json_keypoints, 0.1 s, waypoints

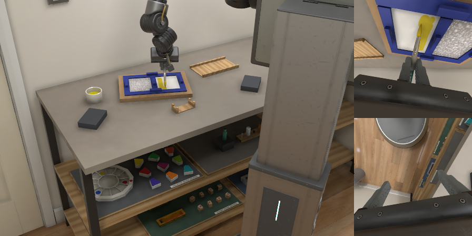R 314 41 945, 0 0 -100, 0 100 0, 110. L 270 644 896, 48 29 -83, -53 85 0, 12. Base. Camera -1079 -151 1661, 73 40 -55, 48 -88 0
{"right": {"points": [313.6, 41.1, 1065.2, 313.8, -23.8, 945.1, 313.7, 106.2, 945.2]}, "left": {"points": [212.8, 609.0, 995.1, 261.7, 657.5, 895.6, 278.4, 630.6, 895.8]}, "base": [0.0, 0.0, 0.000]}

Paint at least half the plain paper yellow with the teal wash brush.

{"right": {"points": [313.6, 41.7, 1065.5, 313.8, -23.2, 945.5, 313.6, 106.8, 945.5]}, "left": {"points": [230.2, 621.9, 994.6, 281.3, 666.0, 894.9, 291.9, 649.0, 894.8]}}
